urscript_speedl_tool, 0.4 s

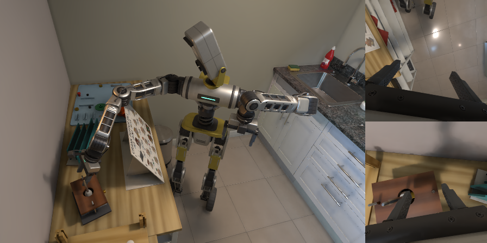R -378 909 622, -43 88 -18, -55 -10 83, 67. L 297 702 708, 0 100 0, 97 0 -26, 110. Base. Camera 1047, 5 66 75, 100 -8 0

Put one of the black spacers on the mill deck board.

speedl(in_tool([0.078, 0.016, -0.149, 0.00, 0.00, 0.00]), a=5) # right
rq_move(100) # right
speedl(in_tool([0.000, 0.000, 0.000, 0.00, 0.00, 0.00]), a=5) # left
rq_move(0) # left
set_base([0.000, 0.000, 0.000])
